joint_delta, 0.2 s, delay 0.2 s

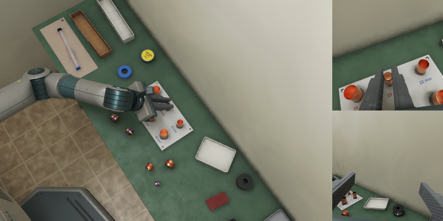R joints 5 38 59 114 -78 85 -18, 479 -538 284, 84 54 -7, 51 -82 -24, 128. L joints 53 13 -56 103 -152 86 40, 710 -42 63, 61 -27 -74, -41 -91 0, 16. Torso joints 690. Camera 342 -375 1338, 25 23 -94, 71 -70 2

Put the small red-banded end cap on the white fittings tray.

L522496510509516526502484
